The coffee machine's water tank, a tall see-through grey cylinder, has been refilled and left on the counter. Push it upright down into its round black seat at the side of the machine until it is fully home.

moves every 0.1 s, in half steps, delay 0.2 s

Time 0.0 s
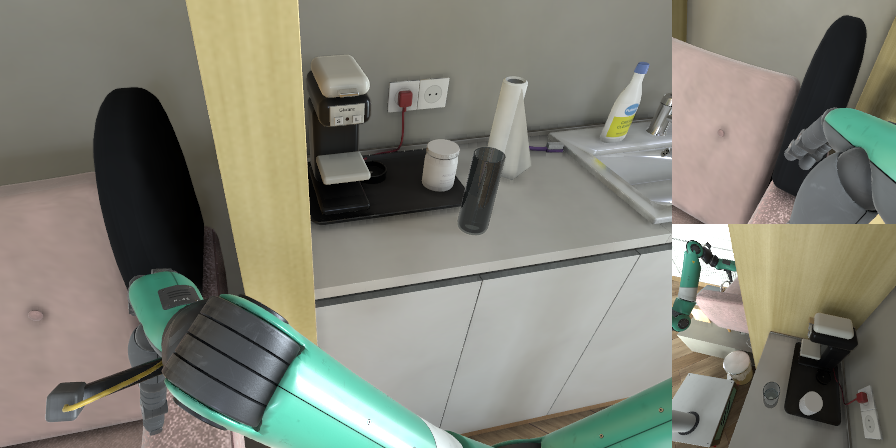C539 R446610325462592508468479592119t521486652i530630654m506630655

hold
R509500499498502501500t500506501i500494501m500494500
R520502498498506501500t500510501i500490501m500489500
R541504495496510505500t500512503i500492502m500494500
R562508490493514507500t500502500i500499500m500499500
R581510486493518510500t500500499i500500499m500499500
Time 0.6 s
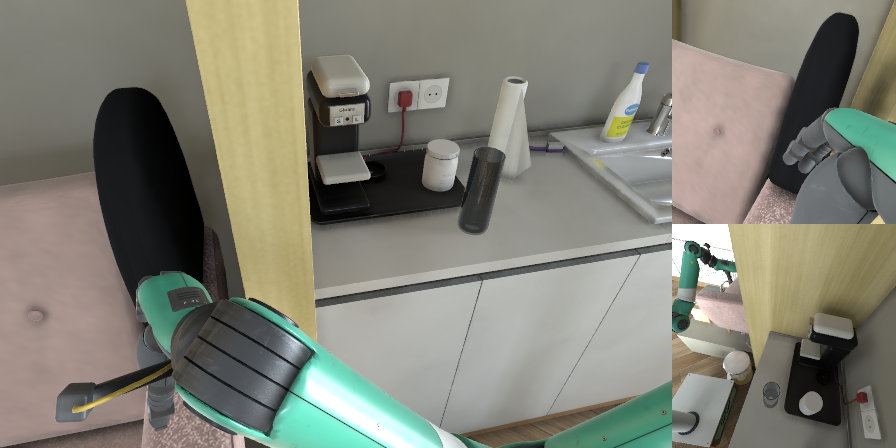C539 R449610325461592508471479593107t522494653i530621655m506622654

R594512484493522510500t500513501i500492501m500494500
R604514484491526511500t500500499i500500499m500497500
R605514488491526514500t500506500i500496500m500498500
R604516497492528513500t500494499i500503499m500501500
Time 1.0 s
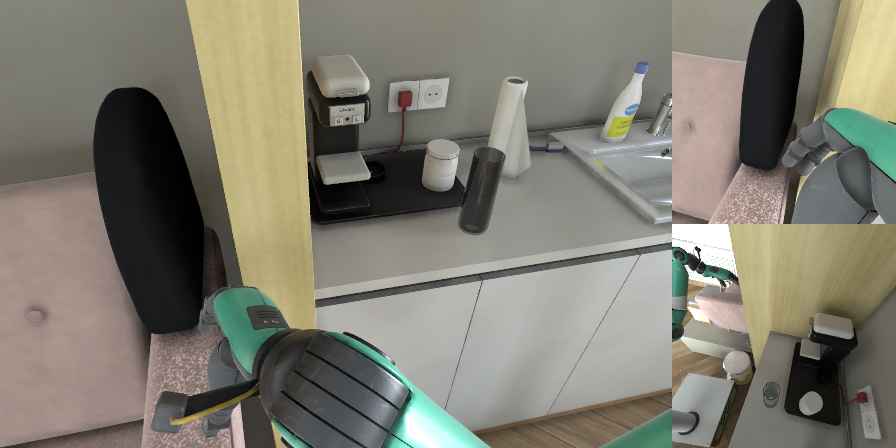C539 R468612322454588509487483598095t521502654i530617656m506619654

R603518507491530511500
R598518523491532511500
R591516541493534510500
R578514557494534509500t500499500
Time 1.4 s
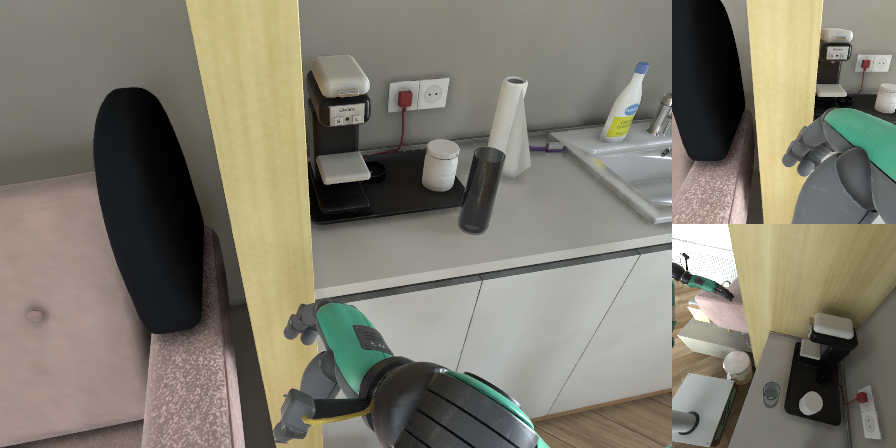C539 R490616323447583514510490599100t521498653i530619655m506619655

R569510571493532507500
R562506583494530505500
R556502588495528504500
R553500590497526502500
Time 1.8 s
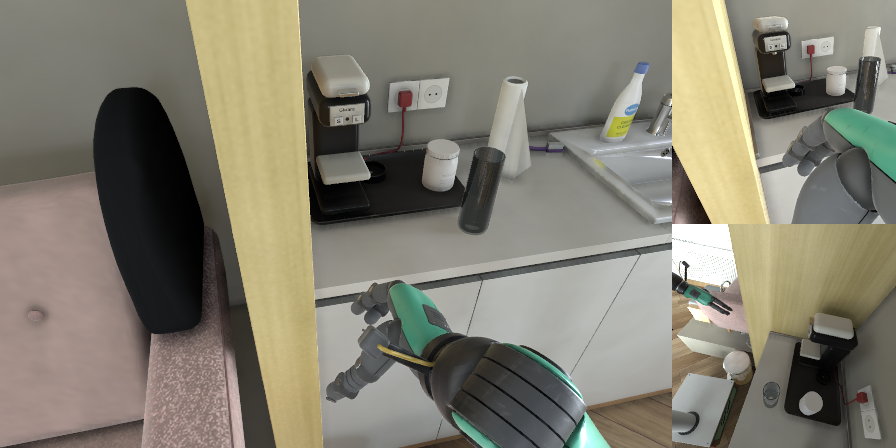C539 R507618337445580522534497594102t521497653i530619655m506619655

R551498591500526503500
R553494590501526502500
R554492589502524499500
R556490588503522500500
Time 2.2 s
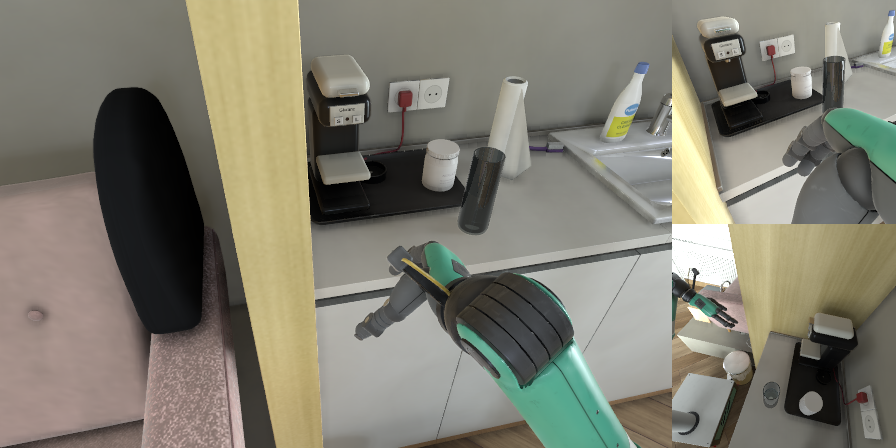C539 R519618357448579531551501586102t521497653i530619655m506619655

R556490585503520500500
R561488584503518500500
R562486583503518500500
R567484580503518500500
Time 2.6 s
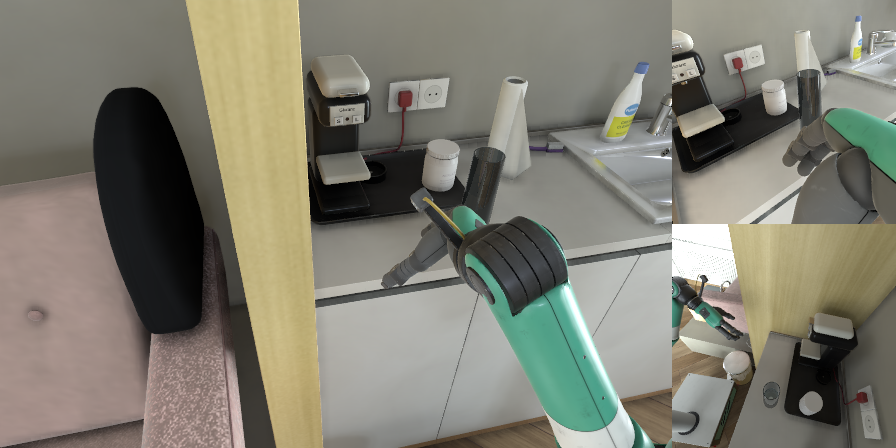C539 R532616376452579538563501577102t521497653i530619655m506619655

R568482577504516502500
R572482576506514501500
R574482572506514501500
R576480571504512502500
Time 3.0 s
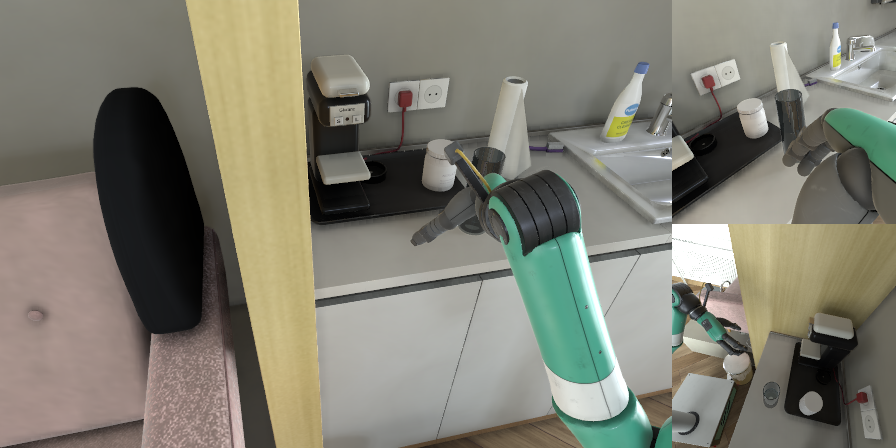C539 R546613394456578545572501570102t521497653i530619655m506619655

R577478570506512501500
R578478567506512501500
R578478567507510503500
R581478568507510503500
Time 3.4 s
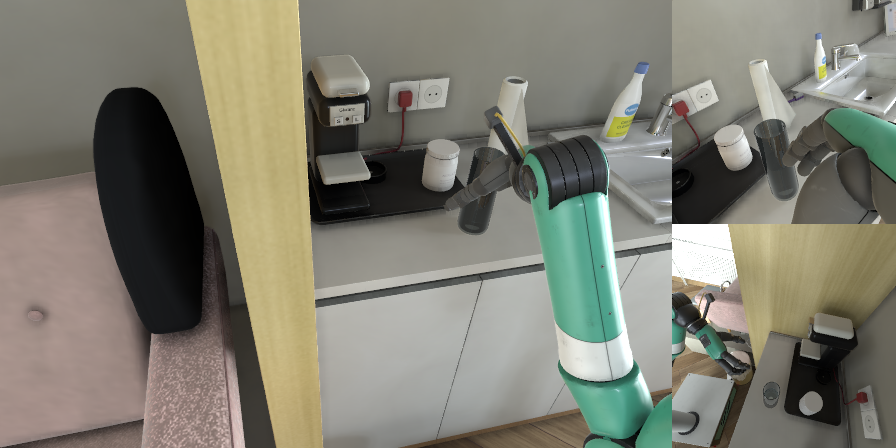C539 R563608409458576550577501563102t521497653i530619655m506619655

R580478566506510501500
R574480562504510502500
R565482556504510502500
R550486543504508499500
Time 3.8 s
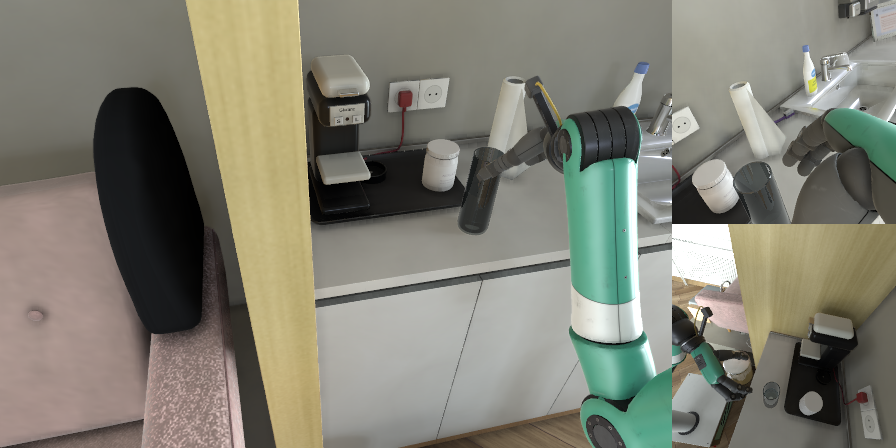C539 R580604424460573555581501558102t521497653i530619655m506619655

R534490530
R519494516503504500500
R507498507
hold
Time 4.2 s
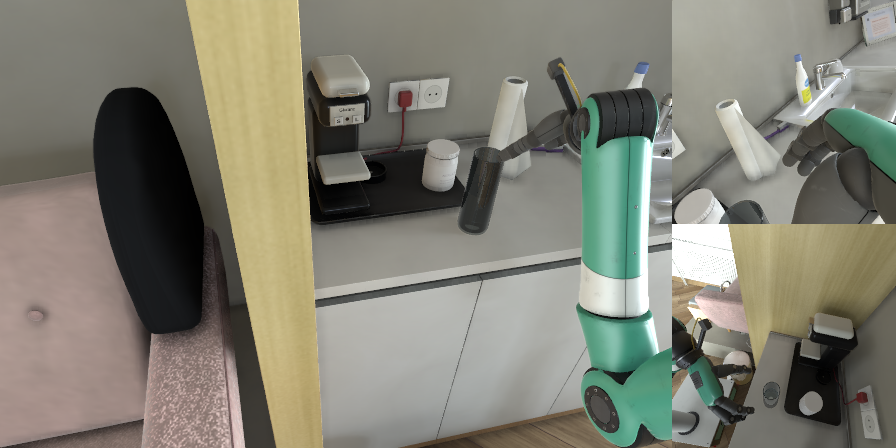C539 R590601432462572558584500555102t521497653i530619655m506619655

hold
R498502501i500499500m500499500
R495510504t500506500i500495500m500495500
R491520509t500509500i500495500
R487534517t500504500i500495500m500495500
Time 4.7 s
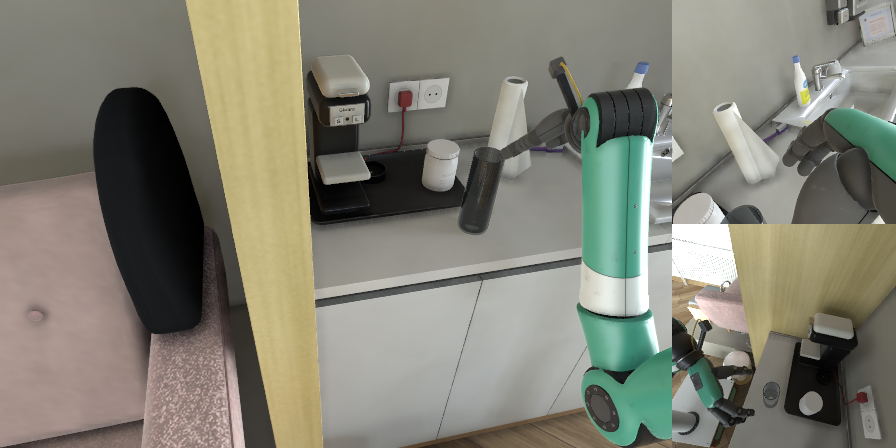C539 R591601433462572559584500554102t521497653i530619655m506619655

R483548524t500504500i500495500m500495500
R480558527i500497500m500499500
R477560529t500515500i500491501m500496500
R476558532t500499500i500499500m500499500
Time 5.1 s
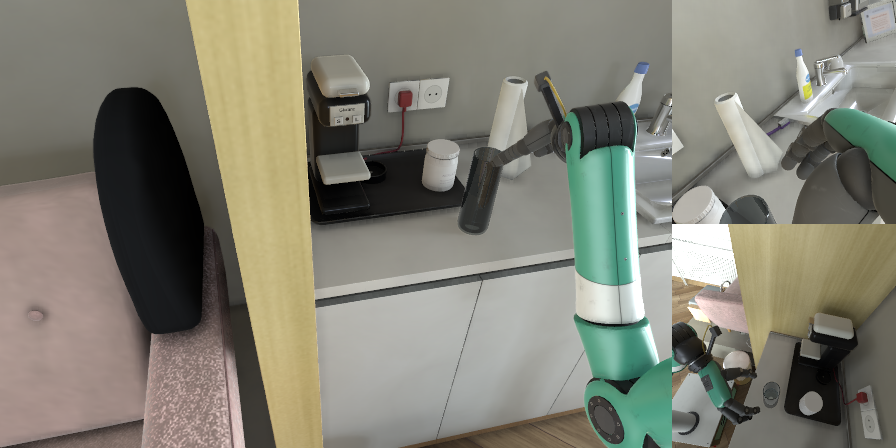C539 R588609436462572559584500554088t522504654i530612655m506613654

R477554534t500509500i500493500m500495500
R479542530t500494500i500503500m500499500
R485530523i500503500
R488522518
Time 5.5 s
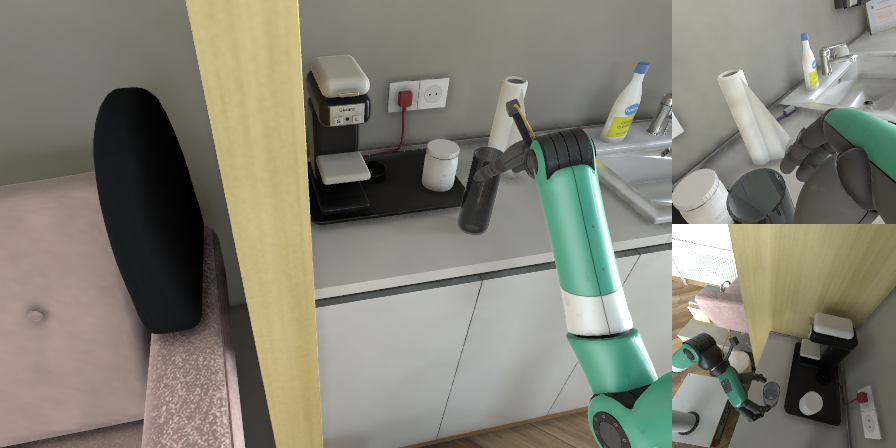C539 R583622443462572559584500554078t521510654i530607655m506610655

R492516513m500501500
R495508506
R498502501
hold
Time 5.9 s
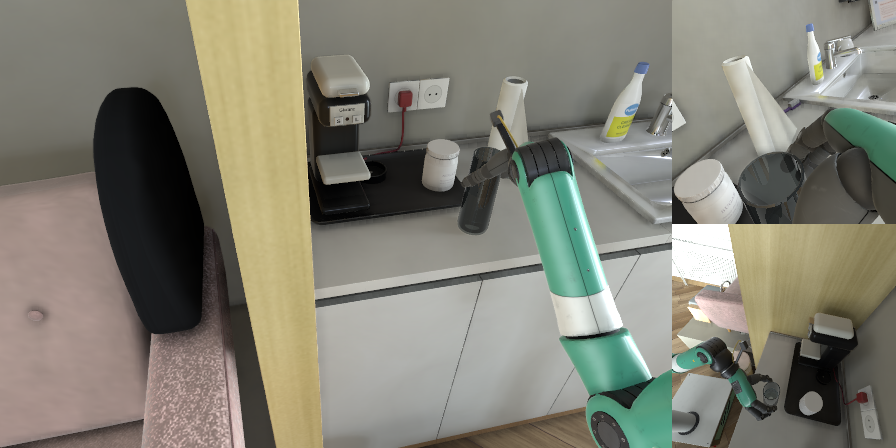C539 R580627448462572559584500554082t521507654i530610655m506609654

hold
Rt500503500i500496500m500495500
hold
Ri500496500m500495500
Rt500503500i500496500m500495500
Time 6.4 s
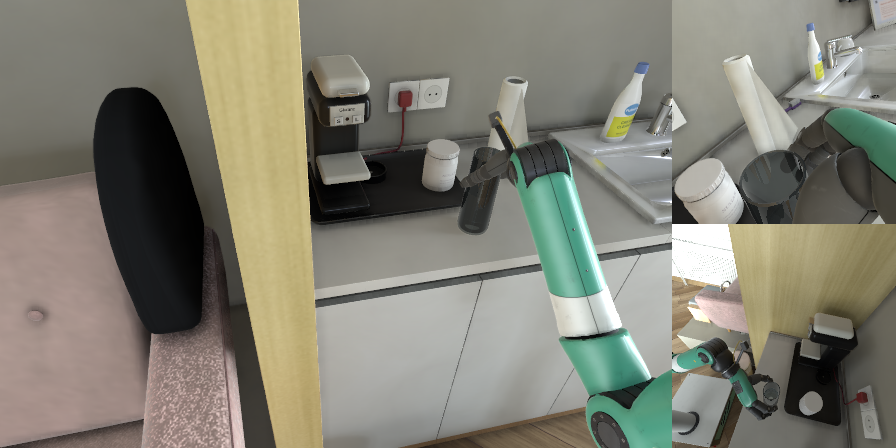C539 R579628448462572559584500554079t521508654i530608655m506607655

Ri500496500m500495500
Ri500496500m500495500
Rt500503500i500495500m500495500
Ri500495500m500495500
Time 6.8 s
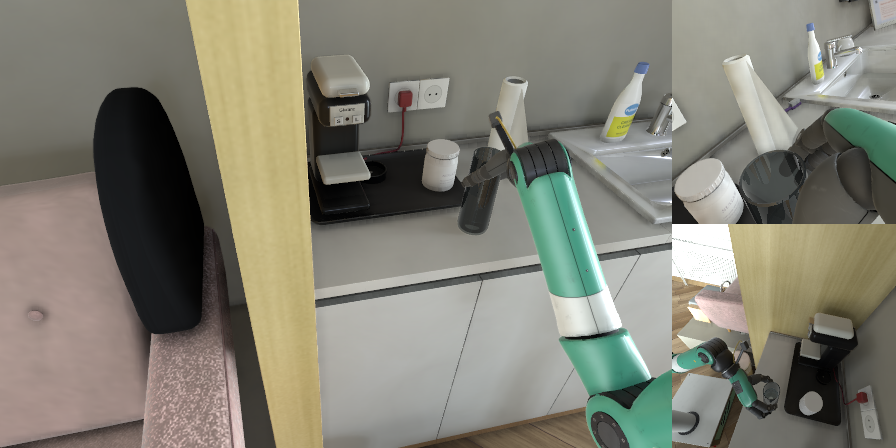C539 R579628448462572559584500554071t522511654i530603655m506601655

Rt500503500i500495500m500495500
Rt500503500i500495500m500499500
Rt500504500i500495500m500501500
Rt500504500i500494500
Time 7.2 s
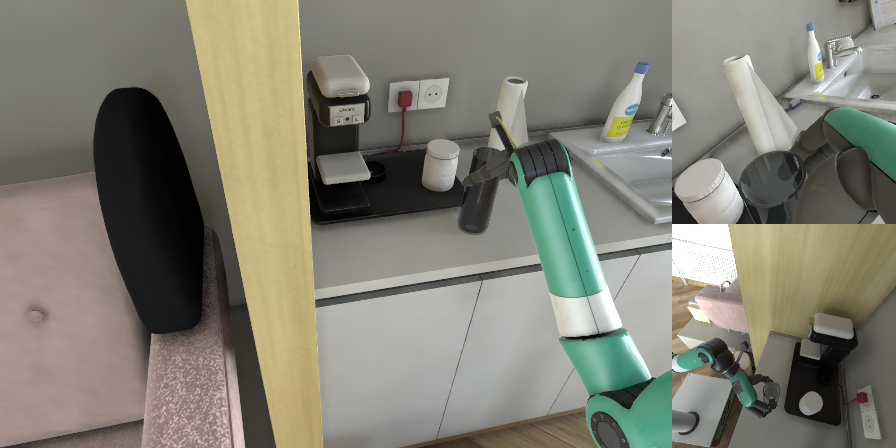C539 R580628448462572559584500554062t522514654i530597655m506595655

Rt500501500i500499500m500499500
Rt501514498i500490498m500494499
Rt502529495i500481496m500489498
Rt503539491i500474493m500487496
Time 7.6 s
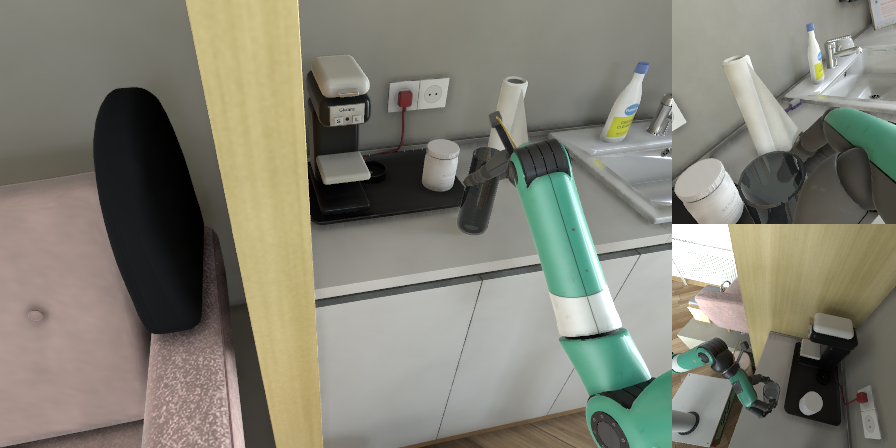C539 R580628448462572559584500554059t522515654i530595655m506596655

R500494500i499475494
R500484500t503540490i499473493m500485496
R498470501500498500500
R494454505
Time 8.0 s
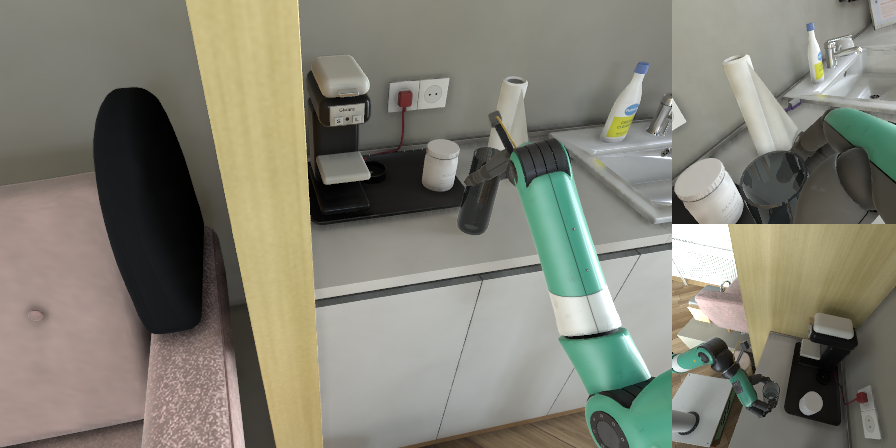C539 R579627448462572559584500554055t521518653i530593654m506594654

R483446514500494500500
R465444527500486500500
R449458542500478500500
R437478553500474500500
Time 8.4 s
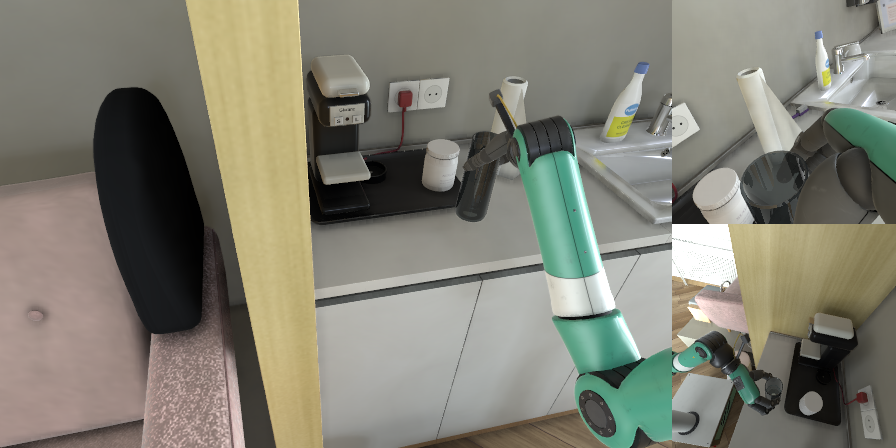C539 R576618450460572557582500557054t521518653i530593654m505594654

R433494558500470500500
R434498562500466500500
R436498566501466502500
R439498566501466502500
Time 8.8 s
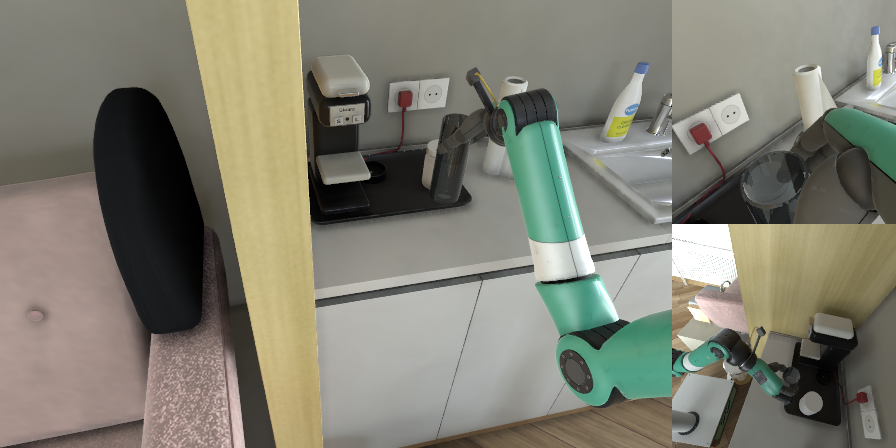C539 R562614462450573547568500573054t521518653i530593654m505594654

R440498568503466500500
R440498570503466500500
R440498570500468500500
R441498572500470500500
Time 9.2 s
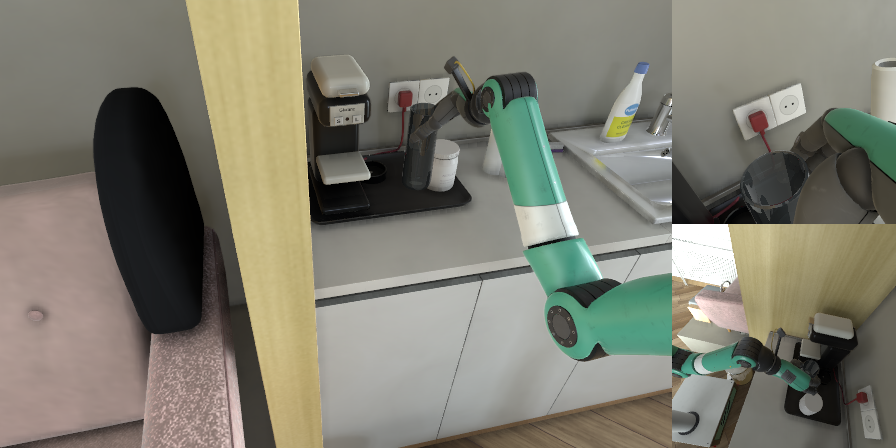C539 R547614476439573532547500588054t521518653i530593654m505594654

R444500570501472502500
R446502566501476502500
R451504558503484500500
R458510548503492500500
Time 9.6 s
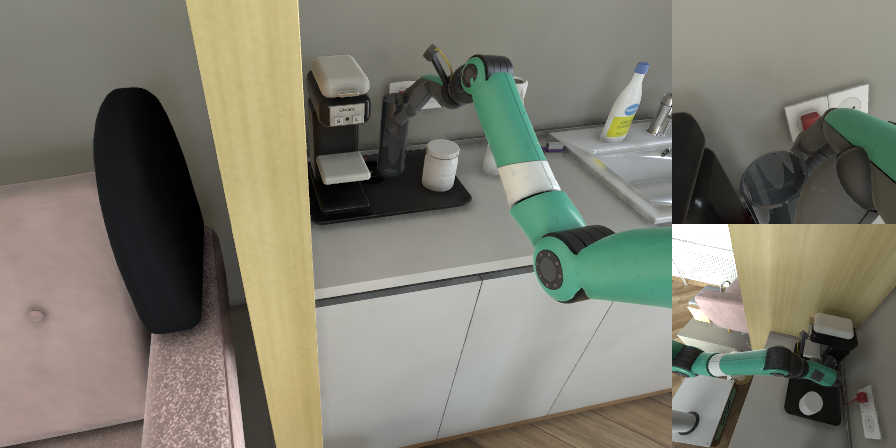C539 R534615491434573516525501597054t521518653i530593654m505594654

R470512534
R482510523
R491506511
R496504505
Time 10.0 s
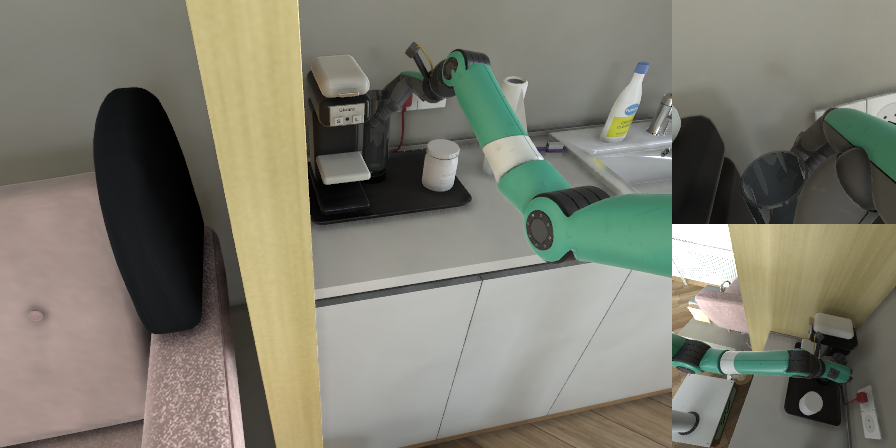C539 R525617500433573512519501598054t521518653i530593654m505594654

hold
hold
hold
R500500500
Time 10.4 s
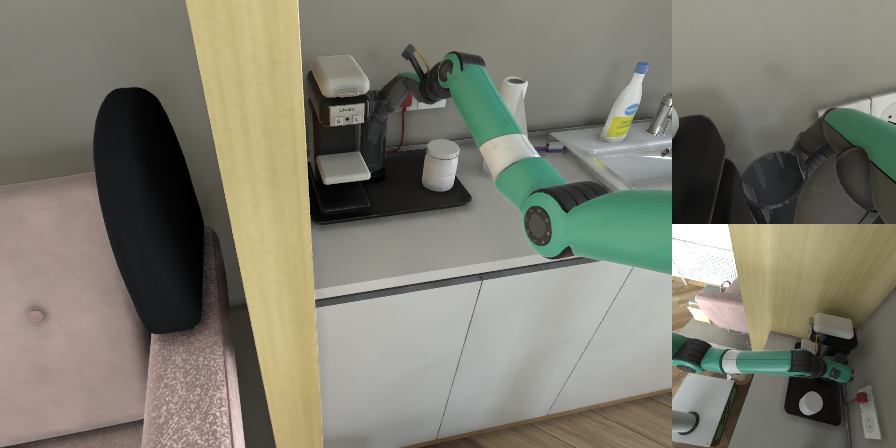C539 R524618501433573513519500598054t521518653i530593654m505594654

R498502501
R497506500
R499506498
R500508500
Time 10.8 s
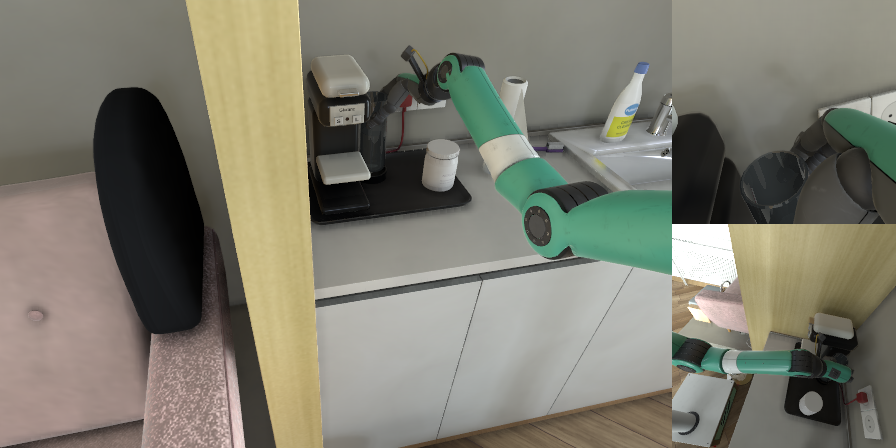C539 R524619501433573513519500598054t521518653i530593654m505594654

R501506502
R500506500
R502508499
R502508499t505539490
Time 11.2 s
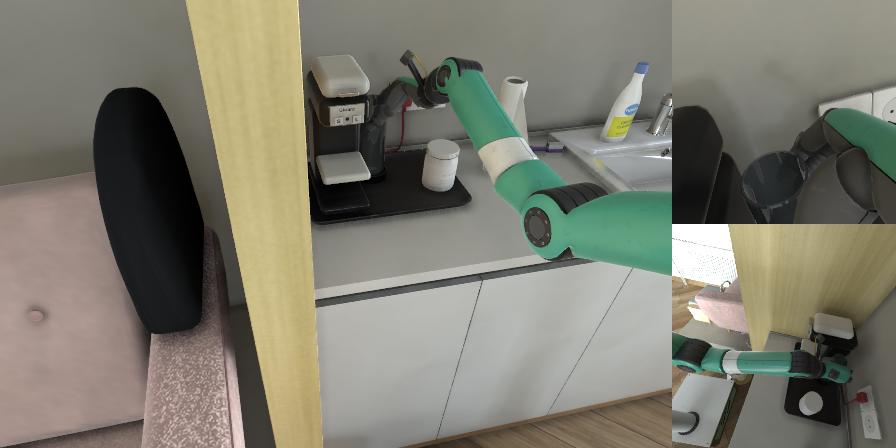C539 R524621502433573513519500598054t521518653i530593654m505594654

R502510499
R499510498
hold
hold
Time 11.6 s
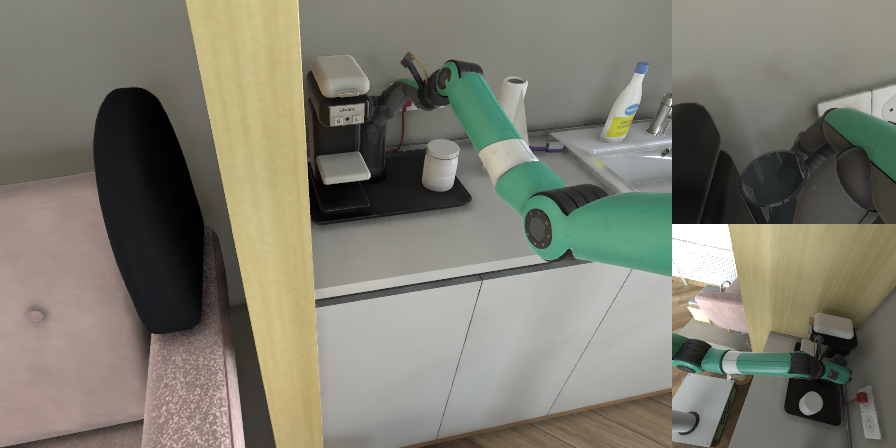C539 R524622502433573514519500598054t522518653i530593654m505594654

R499512498
R499516498
R499520498
R500524497
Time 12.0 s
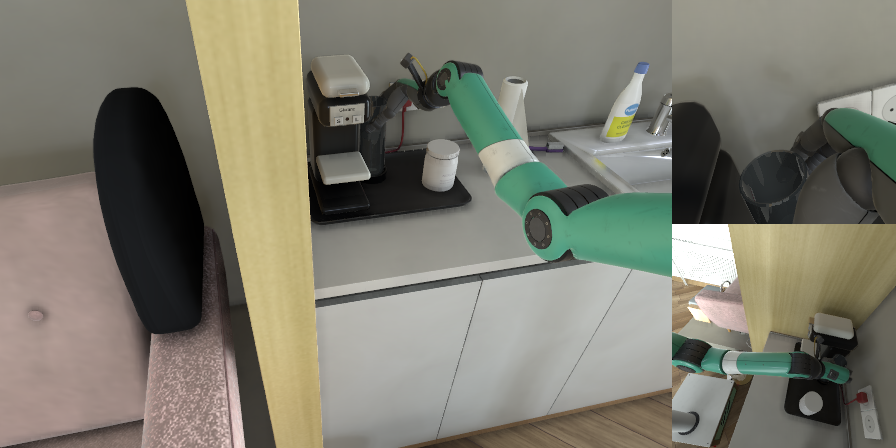C539 R524622502433573514519499598054t523518653i530593654m505594654

R500528497
R498530497
R498528497t501539490i499472493
R498528497
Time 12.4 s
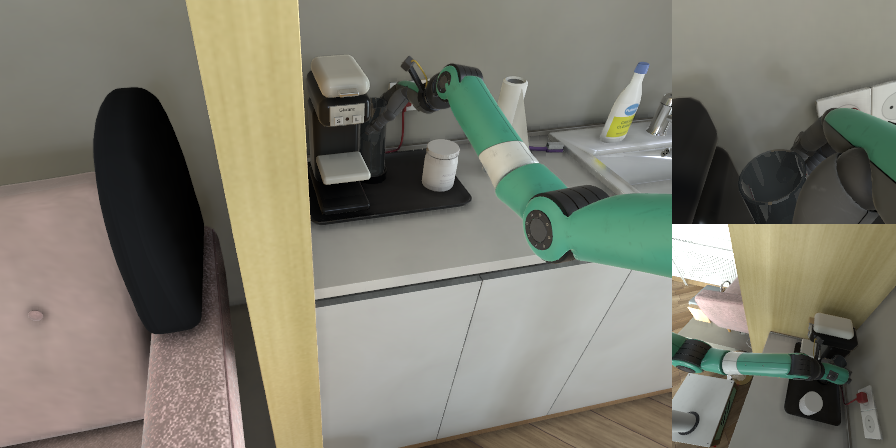C539 R524624502433573514520499598054t524518653i530593654m506593654

R499530496
R499532496
R498534497
R498538497
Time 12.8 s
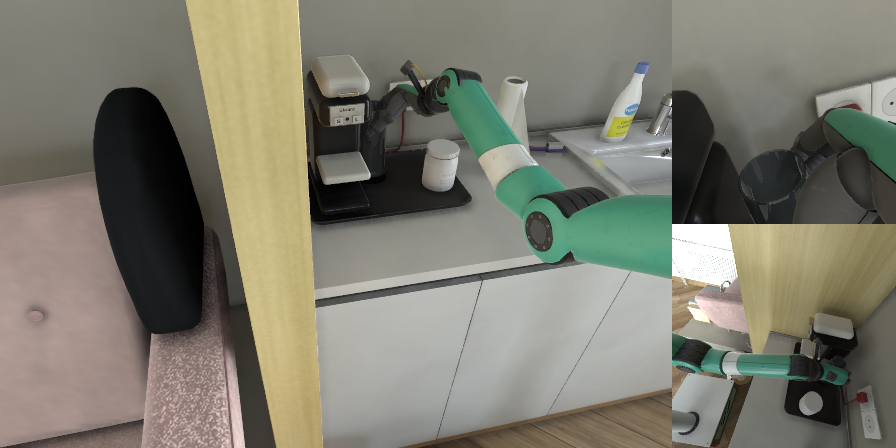C539 R524625502433572515520499598054t524518653i530592654m506593654

R496542495
R496546495
R496552495
R500500503500500500500
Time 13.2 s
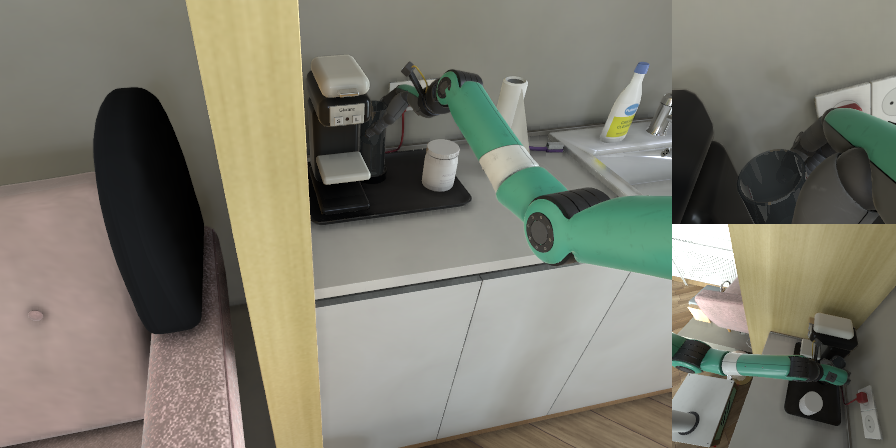C539 R524625502432572515519498598054t525517653i531592654m506592654

R498500501
hold
hold
hold
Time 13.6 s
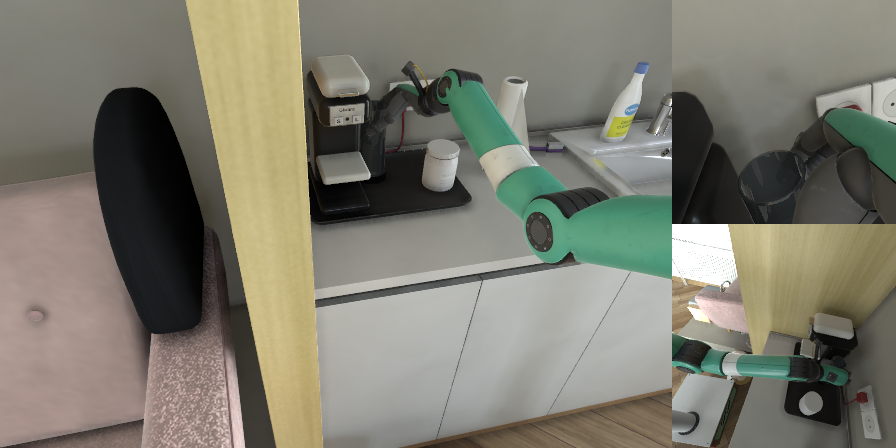C539 R524625502432572515519498598054t524517653i530592654m505592654

R500504500
Rt501539492i500475494
Rt500519498i500488498m500494499
Rt500500499i499500500m500500501
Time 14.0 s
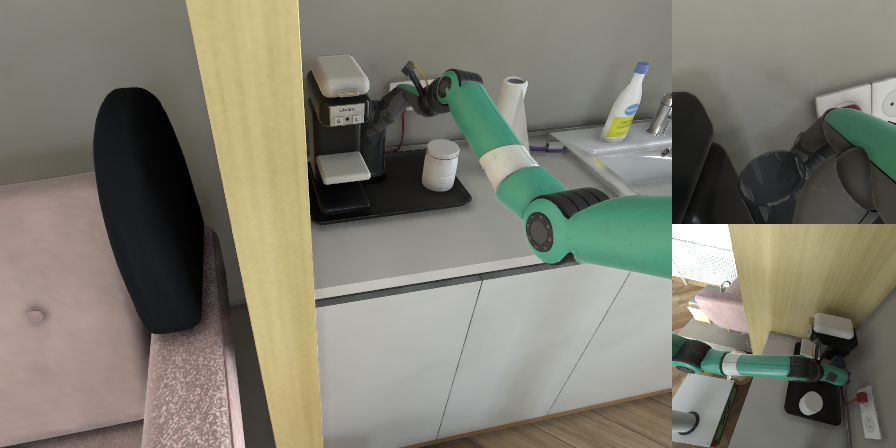C539 R524625502432572515519498598054t524517653i530592654m505592654

R498502501t500499500i500501500m500501500
Rt500499500i500502500m500502500
R499500498i500502500m500503500
R499498498t500499500i500503500m500504500
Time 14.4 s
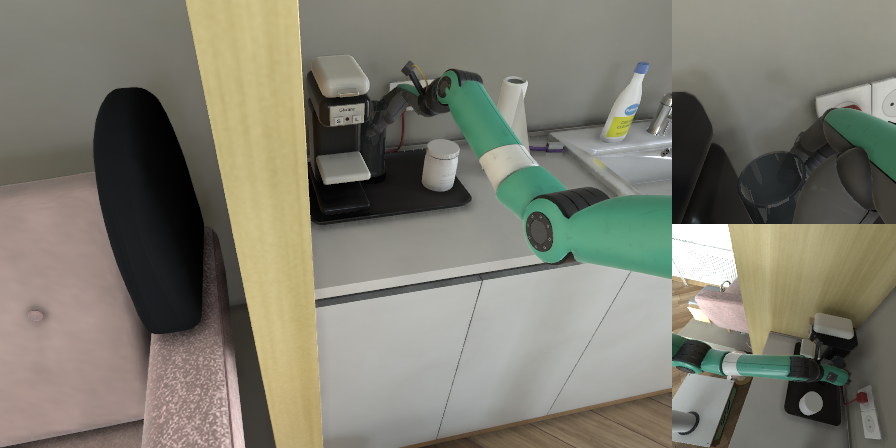C539 R524625503432572515519498598059t524513653i530593654m505593654

R503494500t499495500i500510500m500509500
R509488499t498490500i500515500m500514500
R516480496t498487500i500518500m500517500
R524474495t499491500m501513500
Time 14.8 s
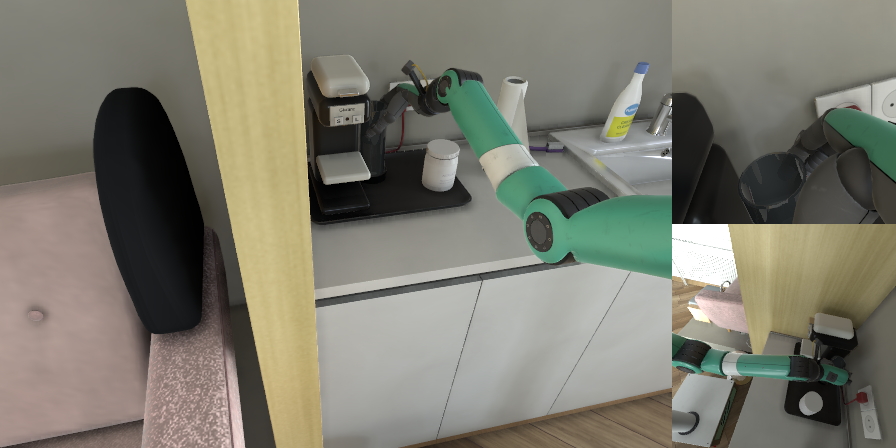C539 R525624502432572515519498598069t523510653i530600655m505600654

R531466495t499496500
R539458492i500502500
R543454491
R543454491
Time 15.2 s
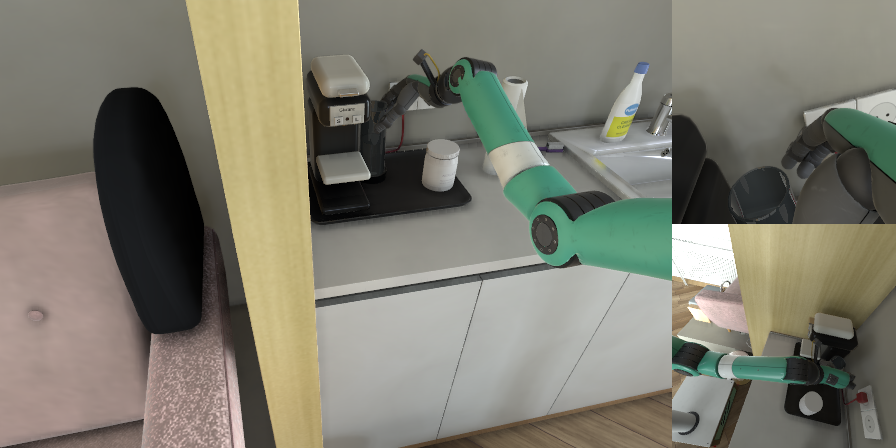C539 R530618501432572515520498598095t522500653i530615655m506615654

R539458492
R531464492
R524474495
R516482498
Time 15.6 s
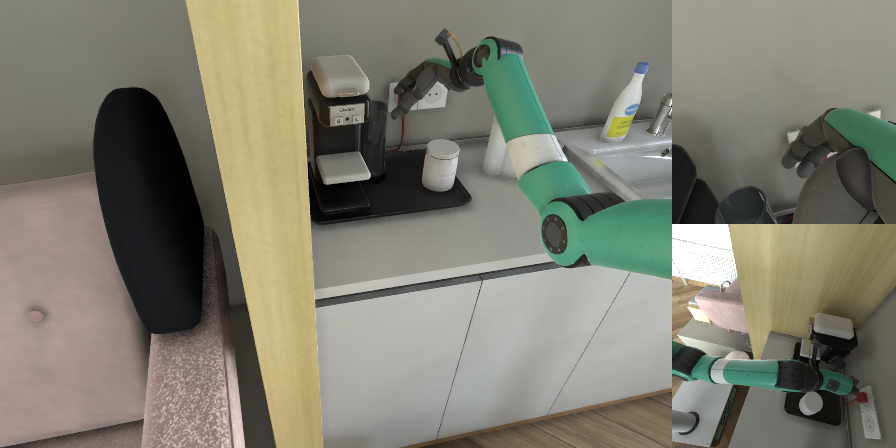C539 R539608499432572515520498598095t521500653i530616655m506616654

R509490499
hold
hold
hold
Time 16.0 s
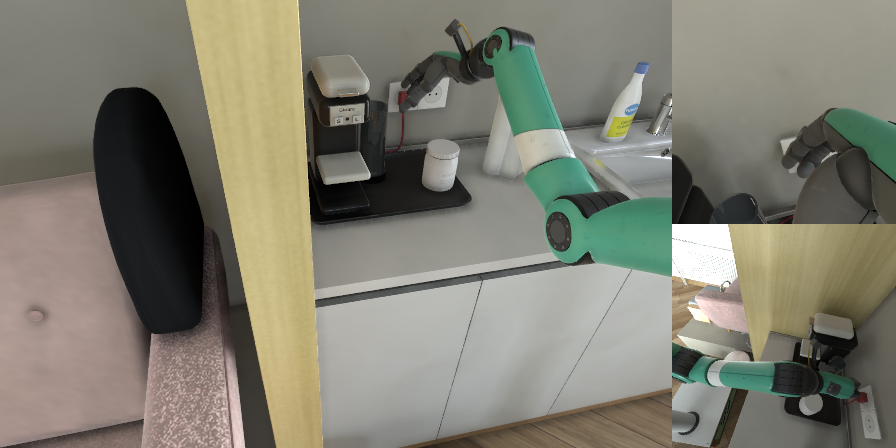C539 R543605499432572515519498598095t521500653i530616655m506616654

R500498500
hold
hold
hold
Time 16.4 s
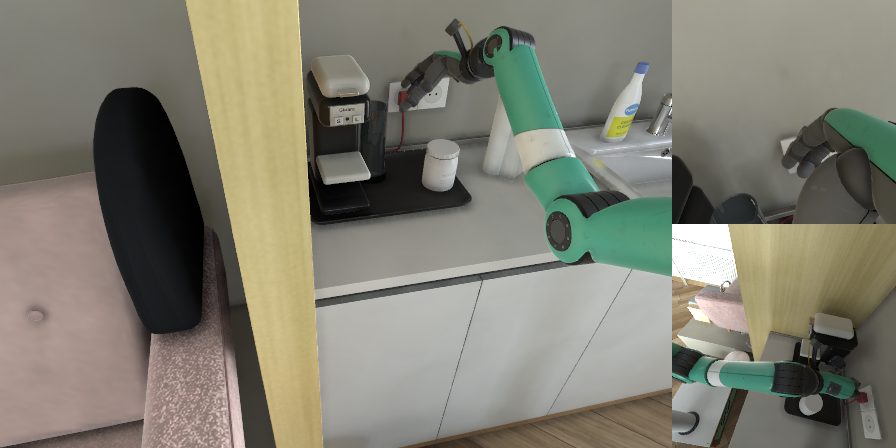C539 R543605499432572515519498598095t521500653i530616655m506616654

hold
hold
hold
hold
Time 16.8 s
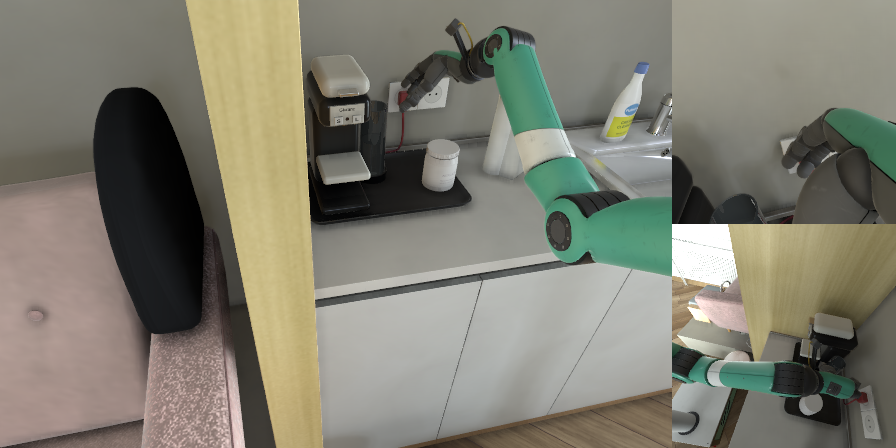C539 R543605499432572515519498598095t521500653i530616655m506616654

done
